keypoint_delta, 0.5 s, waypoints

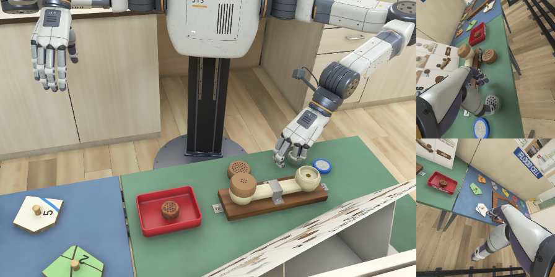R -298 477 760, 0 100 0, -2 0 -100, 96, tips 15 -12 123, 21 106 124, 4 106 125, -13 107 122, -28 104 102. L 244 668 711, 1 100 1, 77 -1 64, 57, tips 14 -10 124, 24 -82 125, 6 -83 125, -10 -40 66, -21 -39 59. Camera 701, 3 66 75, 100 -5 0

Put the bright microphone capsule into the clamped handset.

R501500498499500501499500501 L511490507495501496501500502t501497501i500500500m500500499r500500500l500500500
